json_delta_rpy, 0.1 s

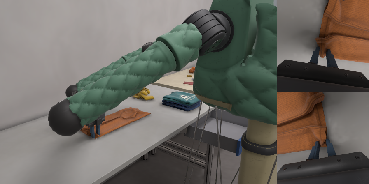R 796 269 815, -7 -7 -100, 6 100 -7, 23. L 648 279 817, 6 -7 -100, -7 -99 7, 23. Base. Camera -353 1113 1473, 61 -73 -31, -77 -64 0

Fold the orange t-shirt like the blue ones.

{"right": {"position": {"x": -0.9, "y": -1.2, "z": -0.1}, "grip": 0.14}, "left": {"position": {"x": -0.1, "y": -1.0, "z": -0.3}, "grip": 0.15}}
